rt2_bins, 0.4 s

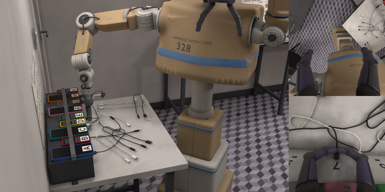R 238 -497 34, 1 -2 -100, 72 70 -1, 0, tips 0 -7 131, 0 7 132. L 254 125 559, 0 0 -100, 0 -100 0, 126, tips 0 75 146, 0 -74 147. Base. Camera 1381 441 870, -79 -43 -44, -47 88 -2

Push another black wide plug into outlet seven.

0 123 131 127 128 128 128 255 128 114 136 128 145 140 129 127 128 128 128 128 0 128 128 128 128 128 128 128 128 128
